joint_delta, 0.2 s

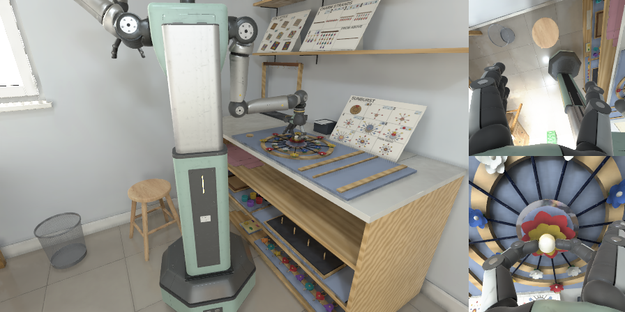R joints 5 -9 90 109 -26 -102 -78, 131 -562 858, -1 1 -100, 97 23 -1, 23, tips 0 -21 129, 23 99 133, 0 20 131, -23 102 129. L joints 161 52 -139 121 -83 39 -127, 411 330 1315, 0 0 -100, 0 -100 0, 126, tips 0 76 145, 23 -74 147, 0 -74 147, -23 -74 147. Torso joints 889. Base. Camera -1118 34 1308, 91 -17 -38, -19 -98 -2

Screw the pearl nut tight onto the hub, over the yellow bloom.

R492499488501528501559486t500500499i500503498m500495498r500498501 B500500500
